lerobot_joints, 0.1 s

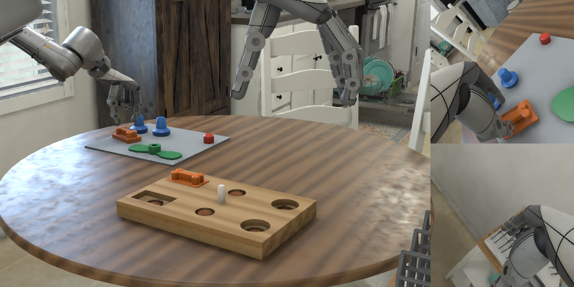R joints 84 93 -56 105 -102 91 -119, 562 -410 329, -1 0 -100, 87 -50 -1, 104, tips 9 -10 133, 25 112 135, 7 113 135, -11 113 131. L joints 55 98 -81 120 44 -45 82, 570 519 66, 0 0 -100, -94 -34 1, 19, tips 14 -26 134, 16 -76 135, 6 -47 80, -11 -43 71. Torso joints 601. Base. Camera 242 -993 470, 34 89 -30, 93 -36 -1
{"right_j1.pos": 83.8, "right_j2.pos": 93.0, "right_j3.pos": -56.1, "right_j4.pos": 104.9, "right_j5.pos": -101.6, "right_j6.pos": 90.8, "right_j7.pos": -119.4, "right_grip.pos": 100, "right_thumb_x.pos": 8.8, "right_thumb_y.pos": -10.0, "right_thumb_z.pos": 133.1, "right_index_x.pos": 24.9, "right_index_y.pos": 112.3, "right_index_z.pos": 134.9, "right_middle_x.pos": 6.5, "right_middle_y.pos": 112.7, "right_middle_z.pos": 135.3, "right_ring_x.pos": -11.4, "right_ring_y.pos": 113.1, "right_ring_z.pos": 131.3, "left_j1.pos": 54.8, "left_j2.pos": 98.4, "left_j3.pos": -81.0, "left_j4.pos": 119.6, "left_j5.pos": 43.5, "left_j6.pos": -45.5, "left_j7.pos": 82.2, "left_grip.pos": 18, "left_thumb_x.pos": 14.5, "left_thumb_y.pos": -25.9, "left_thumb_z.pos": 134.3, "left_index_x.pos": 16.2, "left_index_y.pos": -75.8, "left_index_z.pos": 135.3, "left_middle_x.pos": 6.4, "left_middle_y.pos": -46.5, "left_middle_z.pos": 80.2, "left_ring_x.pos": -10.8, "left_ring_y.pos": -43.1, "left_ring_z.pos": 71.2, "t1.pos": 600.8, "forward.pos": 0.0, "left.pos": 0.0, "turn_left.pos": 0.0}

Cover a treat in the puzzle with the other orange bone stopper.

{"right_j1.pos": 83.8, "right_j2.pos": 92.9, "right_j3.pos": -56.2, "right_j4.pos": 104.9, "right_j5.pos": -101.6, "right_j6.pos": 90.8, "right_j7.pos": -119.4, "right_grip.pos": 100, "right_thumb_x.pos": 8.8, "right_thumb_y.pos": -9.9, "right_thumb_z.pos": 133.1, "right_index_x.pos": 24.9, "right_index_y.pos": 112.2, "right_index_z.pos": 134.9, "right_middle_x.pos": 6.5, "right_middle_y.pos": 112.7, "right_middle_z.pos": 135.4, "right_ring_x.pos": -11.4, "right_ring_y.pos": 113.0, "right_ring_z.pos": 131.4, "left_j1.pos": 53.9, "left_j2.pos": 97.9, "left_j3.pos": -81.2, "left_j4.pos": 119.0, "left_j5.pos": 42.5, "left_j6.pos": -44.6, "left_j7.pos": 82.5, "left_grip.pos": 17, "left_thumb_x.pos": 14.5, "left_thumb_y.pos": -27.9, "left_thumb_z.pos": 134.3, "left_index_x.pos": 16.1, "left_index_y.pos": -75.6, "left_index_z.pos": 135.3, "left_middle_x.pos": 6.2, "left_middle_y.pos": -46.8, "left_middle_z.pos": 80.6, "left_ring_x.pos": -10.8, "left_ring_y.pos": -43.3, "left_ring_z.pos": 70.6, "t1.pos": 600.7, "forward.pos": 0.2, "left.pos": 0.1, "turn_left.pos": 0.0}
